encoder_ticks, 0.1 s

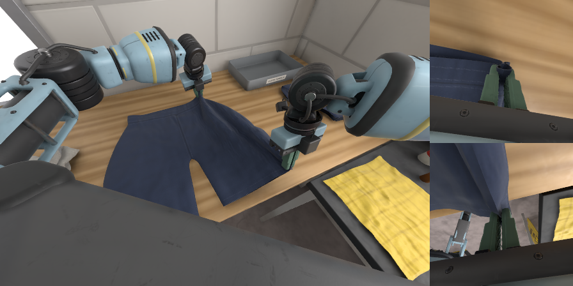R joints 128 28 -99 107 -75 97 -139, 426 -130 894, -22 -19 -96, 60 -80 2, 4. L joints 120 27 -97 65 77 -72 79, 707 228 855, 32 8 -95, 59 -79 13, 9. Torso joints 360. Base. Head 15 55. Camera 200 19 1250, 55 15 -82, 26 -97 0
3503,2370,926,3263,1196,3148,465,4,3414,2355,944,2789,2926,1229,2951,9,360,0,0,2048,2218,2675

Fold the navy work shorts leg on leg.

3539,2351,939,3263,1242,3168,485,6,3424,2398,955,2850,2915,1245,2976,5,360,0,0,2048,2217,2674
